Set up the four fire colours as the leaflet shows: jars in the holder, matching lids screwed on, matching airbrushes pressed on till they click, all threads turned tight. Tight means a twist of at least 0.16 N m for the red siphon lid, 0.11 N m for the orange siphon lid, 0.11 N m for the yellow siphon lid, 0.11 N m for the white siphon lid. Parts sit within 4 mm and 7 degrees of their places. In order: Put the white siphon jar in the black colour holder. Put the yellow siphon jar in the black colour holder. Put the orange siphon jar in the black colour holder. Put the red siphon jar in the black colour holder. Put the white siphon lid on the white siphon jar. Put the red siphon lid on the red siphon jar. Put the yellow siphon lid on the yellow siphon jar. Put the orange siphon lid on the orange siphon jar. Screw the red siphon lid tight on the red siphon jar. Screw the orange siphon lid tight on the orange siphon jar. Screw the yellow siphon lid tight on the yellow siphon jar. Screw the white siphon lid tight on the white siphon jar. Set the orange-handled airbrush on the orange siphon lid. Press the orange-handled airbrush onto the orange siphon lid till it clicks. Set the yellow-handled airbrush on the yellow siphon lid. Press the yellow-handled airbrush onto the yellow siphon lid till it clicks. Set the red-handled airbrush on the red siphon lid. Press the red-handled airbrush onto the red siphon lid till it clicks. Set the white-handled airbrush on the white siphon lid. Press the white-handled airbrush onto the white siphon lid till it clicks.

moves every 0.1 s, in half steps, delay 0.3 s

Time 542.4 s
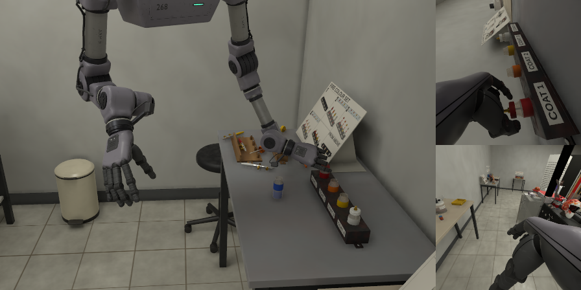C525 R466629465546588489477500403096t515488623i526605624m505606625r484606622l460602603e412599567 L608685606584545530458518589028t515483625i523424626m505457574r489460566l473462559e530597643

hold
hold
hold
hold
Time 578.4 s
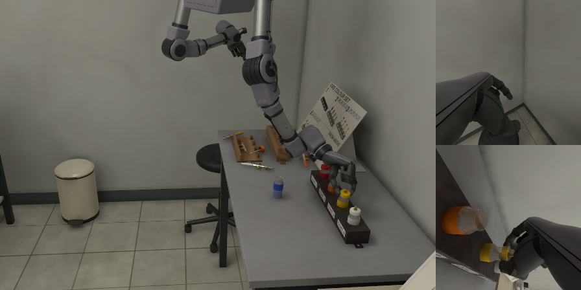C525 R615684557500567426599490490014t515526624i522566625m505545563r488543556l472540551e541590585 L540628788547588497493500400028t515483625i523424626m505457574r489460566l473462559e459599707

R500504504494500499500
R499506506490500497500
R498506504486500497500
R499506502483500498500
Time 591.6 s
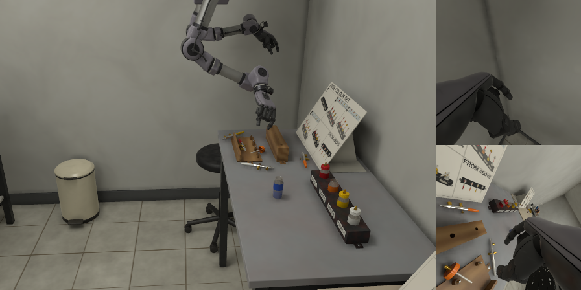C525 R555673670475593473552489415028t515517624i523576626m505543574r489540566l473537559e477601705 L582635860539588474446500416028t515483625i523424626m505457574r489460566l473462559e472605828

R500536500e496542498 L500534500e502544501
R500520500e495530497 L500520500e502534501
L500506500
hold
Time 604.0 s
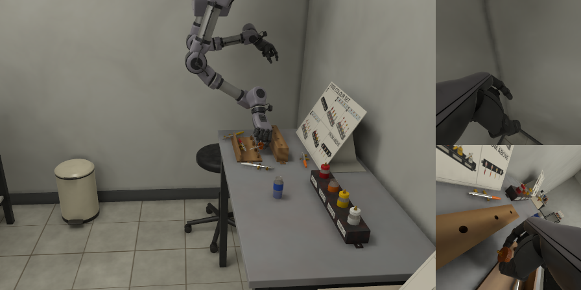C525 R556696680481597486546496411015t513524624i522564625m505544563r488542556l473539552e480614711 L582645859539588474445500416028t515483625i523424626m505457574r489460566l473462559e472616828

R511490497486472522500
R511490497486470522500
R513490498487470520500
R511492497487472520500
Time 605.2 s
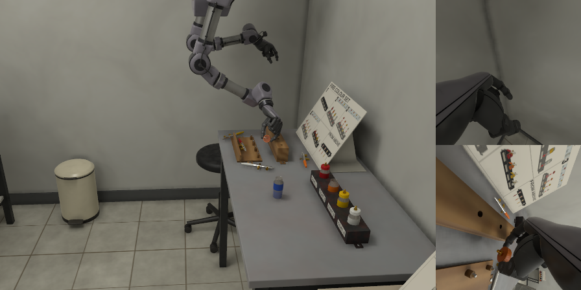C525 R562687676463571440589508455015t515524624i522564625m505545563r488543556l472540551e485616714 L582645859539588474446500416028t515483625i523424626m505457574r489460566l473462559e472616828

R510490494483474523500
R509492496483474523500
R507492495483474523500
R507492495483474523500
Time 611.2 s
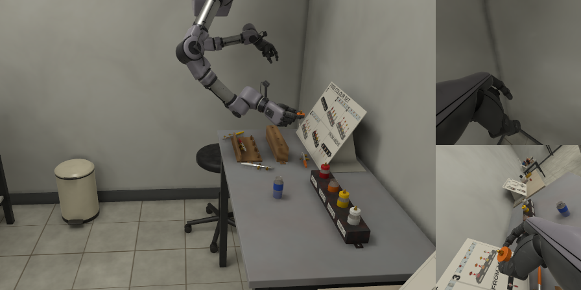C525 R589654655596523516512519403015t514524624i522564626m505545563r488543556l472540551e478592665 L582645859539588474446500416028t515483625i523424626m505457574r489460566l473462559e472616828

hold
hold
hold
hold
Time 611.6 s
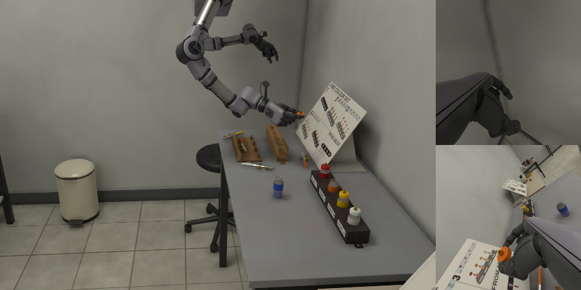C525 R589653655596522516512519403015t514524624i522564626m505545563r488543556l472540551e478592665 L582645859539588474446500416028t515483625i523424626m505457574r489460566l473462559e472616828

B500499500
B501494500
B503485500
B506473499
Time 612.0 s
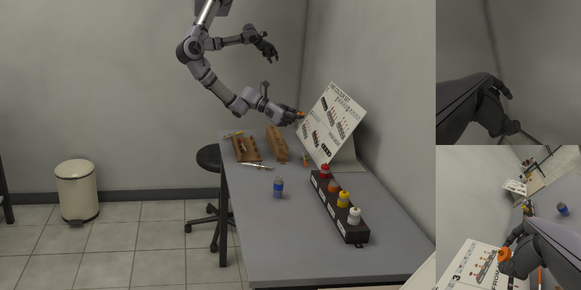C525 R589654654596522516512519403015t514524624i522564626m505545563r488543556l472540551e478592665 L582645859539588474446500416028t515483625i523424626m505457574r489460566l473462559e472616828

B508461499
B510451499
B511444498
B513439498
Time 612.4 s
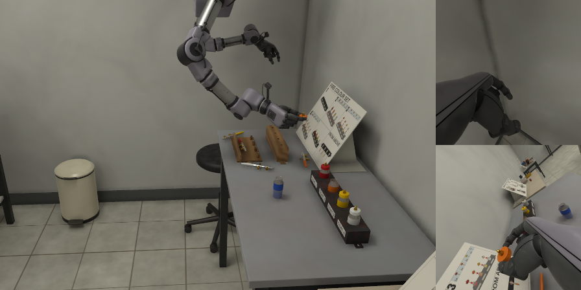C525 R592654645596522516511519403015t514524624i522564626m505545563r488543556l472540551e482593655 L586645850539588474445500416028t515483625i523424626m505457574r489460566l473462559e475616819

R501500498 B514434498
B514433498
B513434498
B512439498
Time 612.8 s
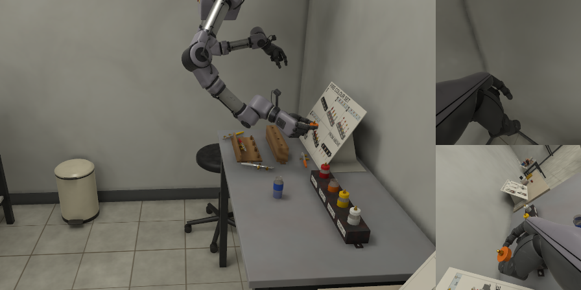C525 R600654620596522515511519402015t514524624i522564626m505545563r488543556l472540551e489593631 L594645825539588474445500417028t515483625i523424626m505457574r489460566l473462559e483616794

B512444499
B510454499
B508463499
B505473499
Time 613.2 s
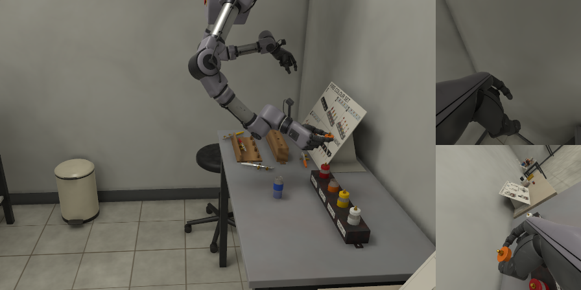C525 R608653593596522515510519402015t514524624i522564626m505545563r488543556l472540551e497593606 L603645798539588474445500417028t515483625i523424626m505457574r489460566l473462559e492616769

B503485500
hold
hold
hold
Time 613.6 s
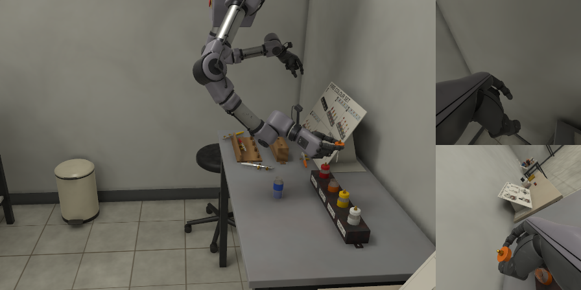C525 R611653581596522515510519402015t514524624i522564626m505545563r488543556l472540551e501592594 L607646786539588474444500417028t515483625i523424626m505457574r489460566l473462559e496616757

hold
hold
hold
hold
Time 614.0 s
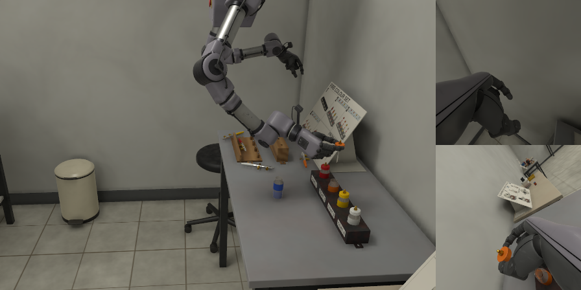C525 R611654582596522515510519402015t514524624i522564626m505545563r488543556l472540551e501593594 L607645787539588474444500417028t515483625i523424626m505457574r489460566l473462559e496616757

hold
R499528497499500497500
R496558495497500496500
R495574497
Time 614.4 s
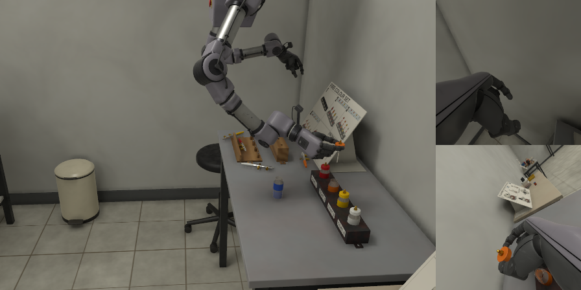C525 R611654582596522515510519402015t514524624i522564626m505545563r488543556l472540551e501593594 L607645787539588474444500417028t515483625i523424626m505457574r489460566l473462559e496616757

R496572498
R501566498498500504500
R503560499497502510500
R503554499498500517500
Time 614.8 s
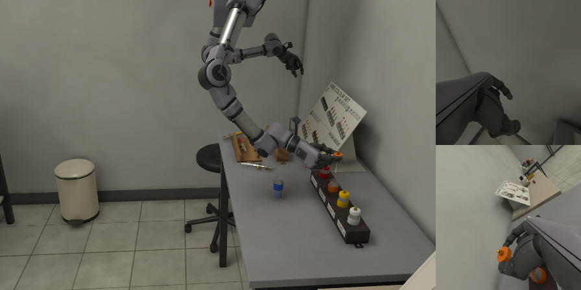C525 R611667581597520514511518402015t514524624i522564626m505545563r488543556l472540551e506600600 L607645787539588474444500417028t515483625i523424626m505457574r489460566l473462559e496616757

R502550501498500520500
R503542499498500520500
R504534500498500517500
R503522499499500511500
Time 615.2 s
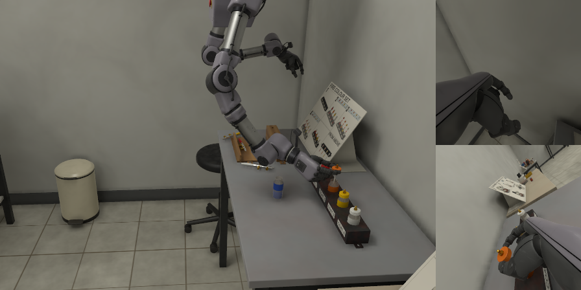C525 R611679581595530514509517402015t514524624i522564626m505545563r488543556l472540551e511605604 L607645787539588474444500417028t515483625i523424626m505457574r489460566l473462559e496616757

hold
hold
hold
hold
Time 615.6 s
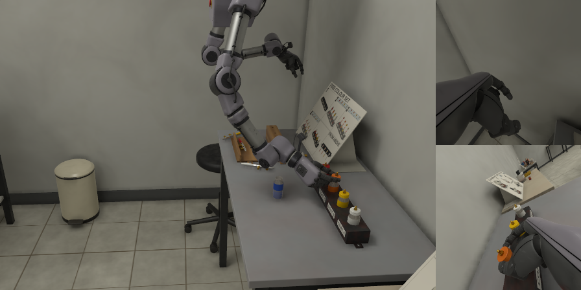C525 R612684581592537513508517402015t514524624i522564626m505545563r488543556l472540551e513606606 L607645787539588474444500417028t515483625i523424626m505457574r489460566l473462559e496616757

hold
hold
hold
hold
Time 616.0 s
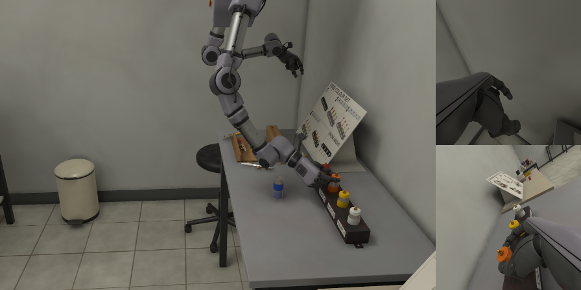C525 R612684581592537513508517402015t514524624i522564626m505545563r488543556l472540551e513606606 L607645787539588474444500417028t515483625i523424626m505457574r489460566l473462559e496616757

hold
hold
hold
hold
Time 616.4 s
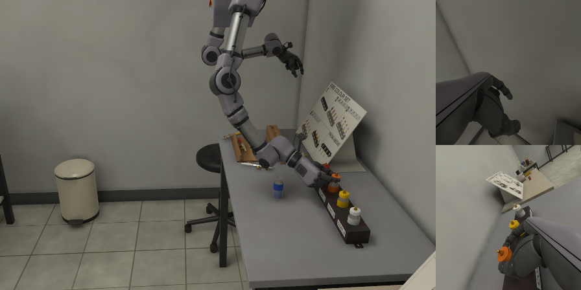C525 R612684581592537513507517402015t514524624i522564626m505545563r488543556l472540551e513606606 L607645787539588474444500417028t515483625i523424626m505457574r489460566l473462559e496616757

hold
hold
hold
hold
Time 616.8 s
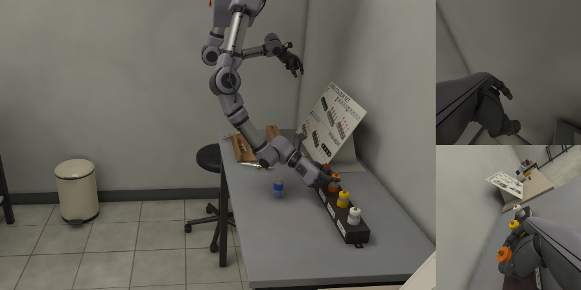C525 R612684581592537513507517402015t514524624i522564626m505545563r488543556l472540551e513606606 L607645787539588474444500417028t515483625i523424626m505457574r489460566l473462559e496616757

hold
hold
hold
hold
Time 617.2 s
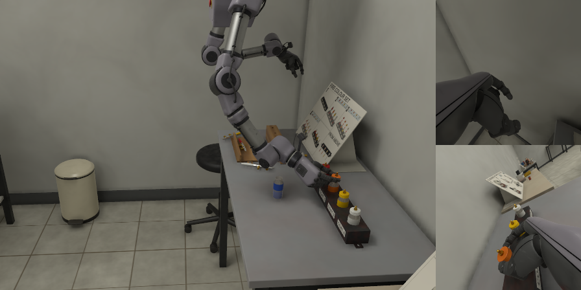C525 R612684581592537513507517402015t514524624i522564626m505545563r488543556l472540551e513606606 L607645787539588474444500417028t515483625i523424626m505457574r489460566l473462559e496616757

hold
hold
hold
hold
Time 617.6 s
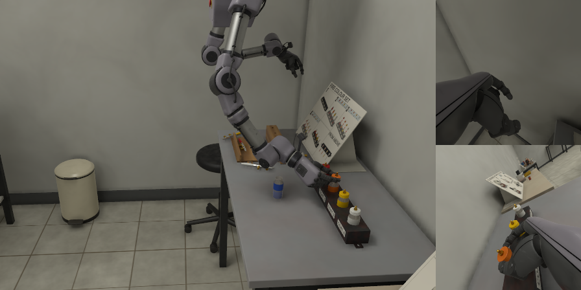C525 R612684581592537513507517402015t514524624i522564626m505545563r488543556l472540551e513606606 L607645787539588474444500417028t515483625i523424626m505457574r489460566l473462559e496616757

hold
hold
hold
hold
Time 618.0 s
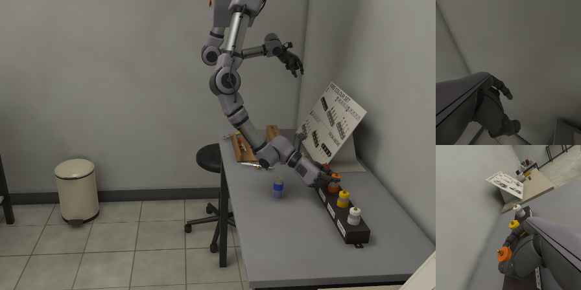C525 R612684581592537513507517402015t514524624i522564626m505545563r488543556l472540551e513606606 L607645787539588474444500417028t515483625i523424626m505457574r489460566l473462559e496616757

hold
hold
hold
hold
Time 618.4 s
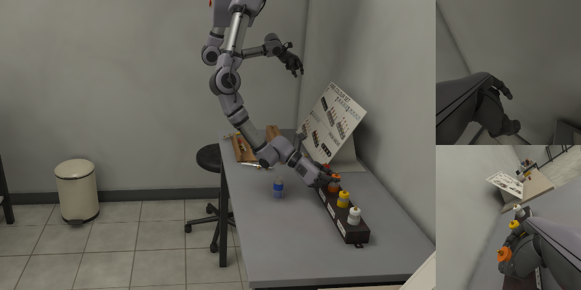C525 R612684581592537513507517402015t514524624i522564626m505545563r488543556l472540551e513606606 L607645787539588474444500417028t515483625i523424626m505457574r489460566l473462559e496616757

hold
hold
hold
hold
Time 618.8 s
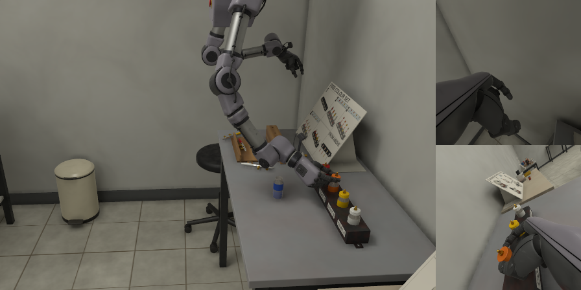C525 R612684581592537513507517402015t514524624i522564626m505545563r488543556l472540551e513606606 L607645787539588474444500417028t515483625i523424626m505457574r489460566l473462559e496616757

hold
hold
hold
hold
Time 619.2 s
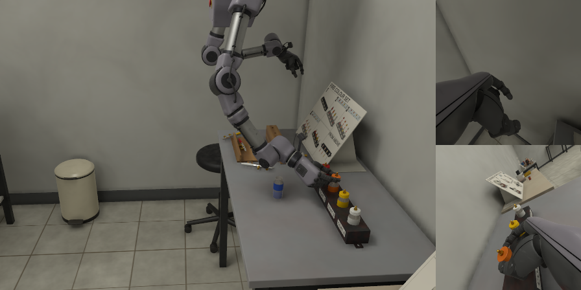C525 R612684581592537513507517402015t514524624i522564626m505545563r488543556l472540551e513606606 L607645787539588474444500417028t515483625i523424626m505457574r489460566l473462559e496616757

hold
hold
hold
hold
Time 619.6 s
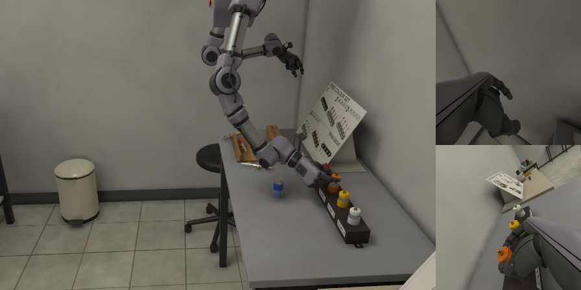C525 R612684581592537513507517402015t514524624i522564626m505545563r488543556l472540551e513606606 L607645787539588474444500417028t515483625i523424626m505457574r489460566l473462559e496616757

hold
hold
hold
hold
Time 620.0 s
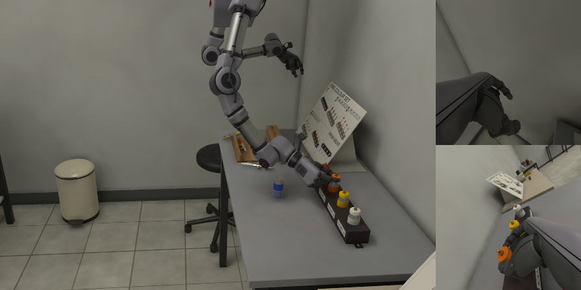C525 R612684581592537513507517402015t514524624i522564626m505545563r488543556l472540551e513606606 L607645787539588474444500417028t515483625i523424626m505457574r489460566l473462559e496616757

hold
hold
hold
hold
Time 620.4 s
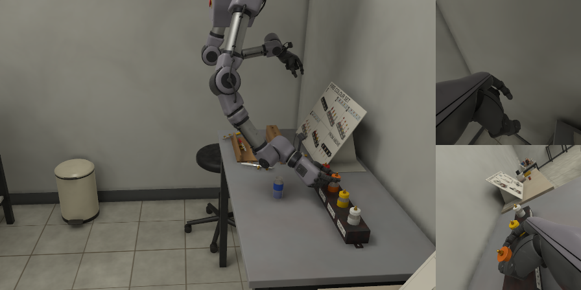C525 R612684581592537513507517402015t514524624i522564626m505545563r488543556l472540551e513606606 L607645787539588474444500417028t515483625i523424626m505457574r489460566l473462559e496616757

hold
hold
hold
hold
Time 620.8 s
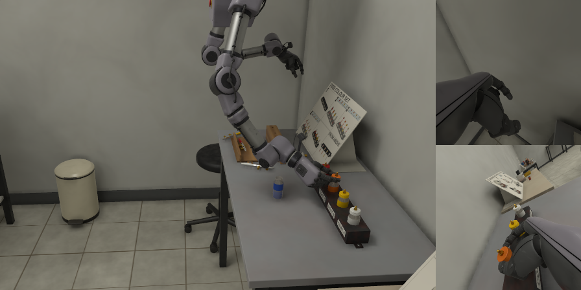C525 R612684581592537513507517402015t514524624i522564626m505545563r488543556l472540551e513606606 L607645787539588474444500417028t515483625i523424626m505457574r489460566l473462559e496616757

hold
hold
hold
hold
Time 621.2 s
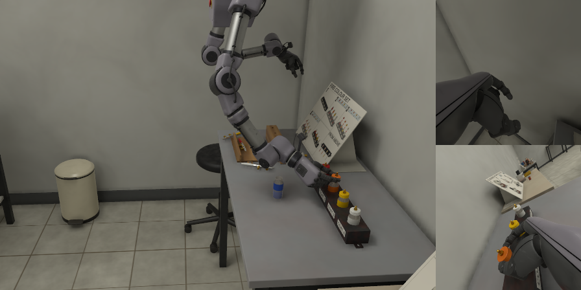C525 R612684581592537513507517402015t514524624i522564626m505545563r488543556l472540551e513606606 L607645787539588474444500417028t515483625i523424626m505457574r489460566l473462559e496616757

hold
hold
hold
hold
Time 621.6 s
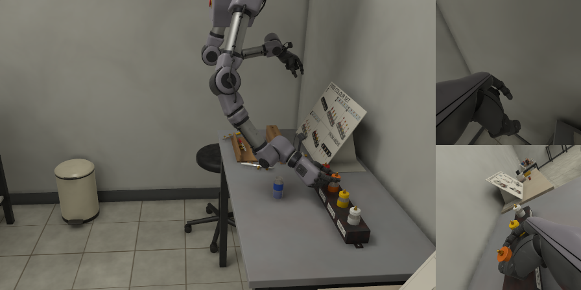C525 R612684581592537513507517402015t514524624i522564626m505545563r488543556l472540551e513606606 L607645787539588474444500417028t515483625i523424626m505457574r489460566l473462559e496616757

hold
hold
hold
hold
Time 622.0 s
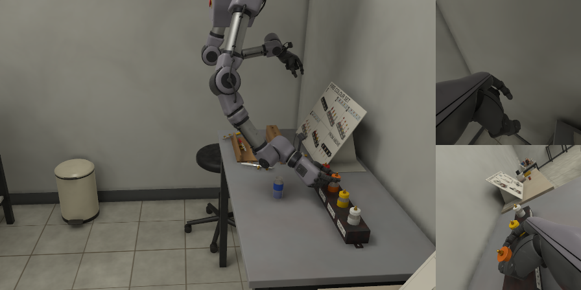C525 R612684581592537513507517402015t514524624i522564626m505545563r488543556l472540551e513606606 L607645787539588474444500417028t515483625i523424626m505457574r489460566l473462559e496616757

hold
hold
R500502500504500502500
R500504500507502504500
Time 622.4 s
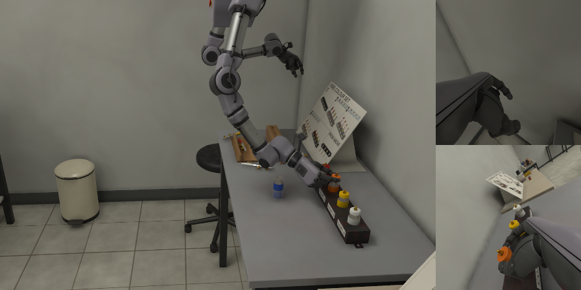C525 R612684581592537513507517402015t514524624i522564626m505545563r488543556l472540551e513606606 L607645787539588474444500417028t515483625i523424626m505457574r489460566l473462559e496616757

R500504500510502503500
R500504500508500502500t504518495i498483494
R500504500505500503500
R500504500503500504500
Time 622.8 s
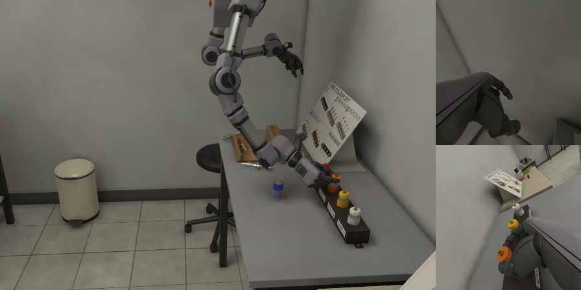C525 R612685581591538514506521402015t514524624i522564626m505545563r488543556l472540551e513606605 L607645787539588474444500417028t515483625i523424626m505457574r489460566l473462559e496616757

R499504502501500503500
R497502501
R496500500
R496500500
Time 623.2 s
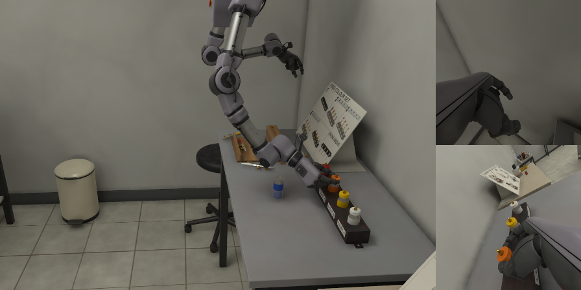C525 R611686581591539515506524403015t515524624i522564626m505545563r488543556l472540551e513606605 L607645787539588474444500417028t515483625i523424626m505457574r489460566l473462559e496616757

R496502500499500497500
R496504500498500495500
R497506501497500489500
R497506501497500485500
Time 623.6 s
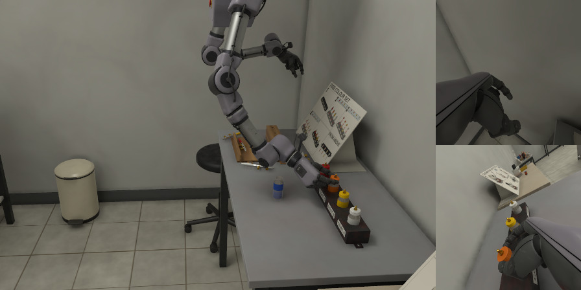C525 R611686581591539515506523403015t515524624i522564626m505545563r488543556l472540551e512606605 L607645787539588474444500417028t515483625i523424626m505457574r489460566l473462559e496616757

R498506499498500483500
R500506500498500483500
R503508499495500484500
R502508501496500486500
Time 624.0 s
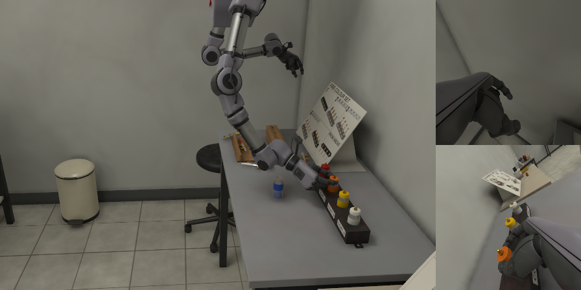C525 R610687581594530514508520402015t515524624i522564626m505545563r488543556l472540551e515607607 L607645787539588474444500417028t515483625i523424626m505457574r489460566l473462559e496616757

hold
R499502502501500498500
R500502500
hold
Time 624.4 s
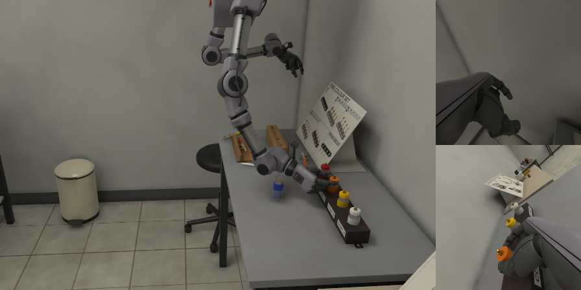C525 R611687581597521514510517402015t516524624i522564626m505545563r488543556l472540551e520610609 L607645787539588474444500417028t515483625i523424626m505457574r489460566l473462559e496616757

hold
hold
hold
hold
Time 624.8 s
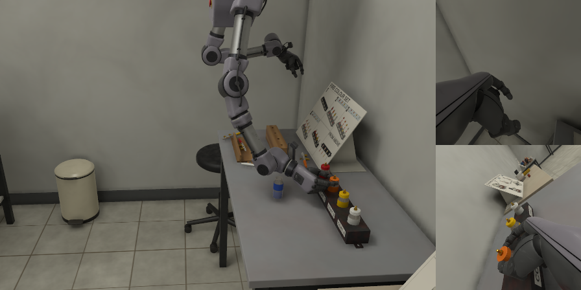C525 R611687581597521514510518402015t516524624i522564626m505545563r488543556l472540551e520610609 L607645787539588474444500417028t515483625i523424626m505457574r489460566l473462559e496616757

hold
Rt502518495i499484494
hold
hold
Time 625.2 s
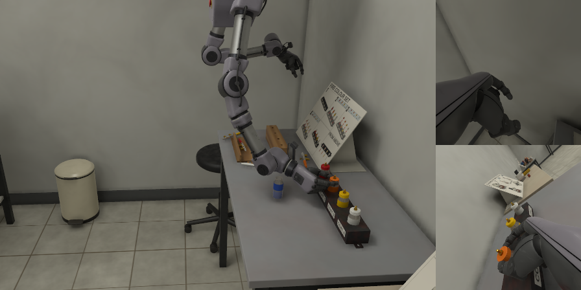C525 R611687581597521514510518402015t516524624i522564626m505545563r488543556l472540551e520610609 L607645787539588474444500417028t515483625i523424626m505457574r489460566l473462559e496616757

hold
hold
hold
hold
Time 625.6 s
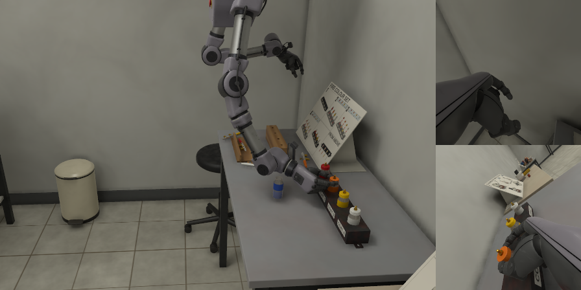C525 R611687581597521514510518402015t515524624i522564625m505545563r488543556l472540551e520610609 L607645787539588474444500417028t515483625i523424626m505457574r489460566l473462559e496616757

Rt501514496i499487496
Rt500506499i499495499
Rt501500500i500501500
Rt500499500
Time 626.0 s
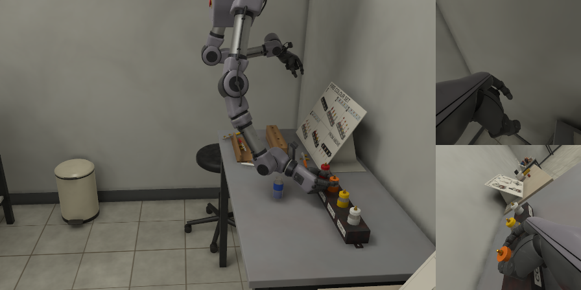C525 R611687581597521514510518402015t515524624i522564625m505545563r488543556l472540551e520610609 L607645787539588474444500417028t515483625i523424626m505457574r489460566l473462559e496616757

Ri500501500
Rt500499500
Rt500498500i500502500
Rt500494500i501508500m500499503r500499502l500499502
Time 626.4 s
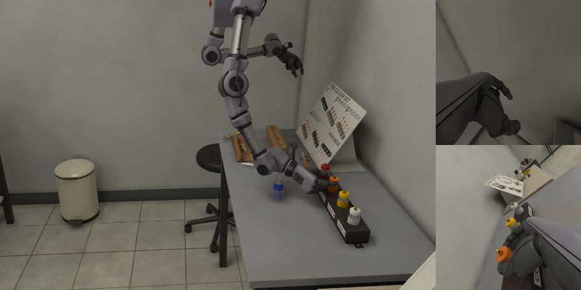C525 R611688581597521514510518402019t515522624i522566626m505545563r488543556l472540551e520610609 L607645787539588474444500417028t515483625i523424626m505457574r489460566l473462559e496616757

Rt500493500i501510500m500500506r500497506l500499504
Rt500496500i501507500m500500506r500497506l500499504
Rt499500500m500500506r500498507l500499505
Rt500502500m500500505
